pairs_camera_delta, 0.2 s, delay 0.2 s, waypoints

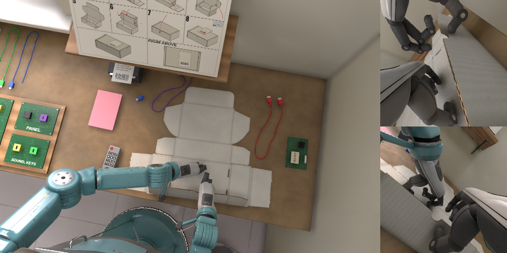R 53 222 1214, 4 -1 100, 15 -99 -2, 27, tips 17 18 106, 16 76 108, 6 43 74. L -4 158 1283, -1 0 100, -99 15 -1, 29, tips 16 -18 106, 16 -79 107, 6 -44 74. Base. Camera 1286, 0 -22 -98

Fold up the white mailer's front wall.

R: position x=+8 y=-22 z=+21 rotation rx=-1.2 ry=+0.1 rz=+0.1 grip=-1 thumb thumb_x=-1 thumb_y=+0 thumb_z=-1 index index_x=+0 index_y=+0 index_z=+0 middle middle_x=+0 middle_y=+0 middle_z=+0 | L: position x=-4 y=+4 z=+10 rotation rx=-0.2 ry=-1.3 rz=+0.4 grip=-10 thumb thumb_x=+1 thumb_y=-6 thumb_z=-1 index index_x=+1 index_y=+8 index_z=-2 middle middle_x=+0 middle_y=+0 middle_z=-5 | base forward=+0 left=+0 turn_left=+0.0
